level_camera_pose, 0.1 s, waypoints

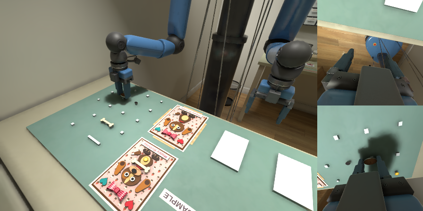R -155 382 611, 0 100 0, -80 0 60, 39. L 391 369 453, 0 100 0, -80 0 59, 94. Base. Camera 423, 1 59 81, 100 -1 0
R461596403500600500420500560039 L598592363500600500420500559094 B500500500

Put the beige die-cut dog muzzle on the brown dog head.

R471593396500600500420500560036 L598592363499600500420499559094
